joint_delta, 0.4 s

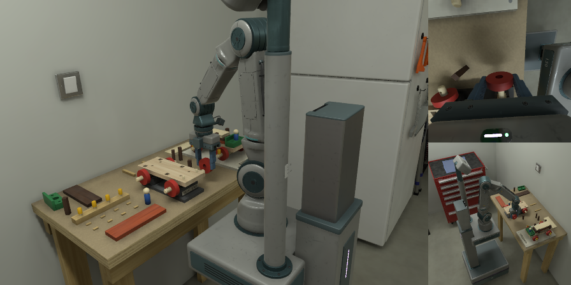R joints -13 -1 -28 137 0 44 -105, 350 -80 75, 0 1 -100, -100 0 0, 56. Torso joints 456. Base. Camera -415 743 575, 62 -71 -35, -76 -64 -5

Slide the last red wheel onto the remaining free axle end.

R503521499514515465484490
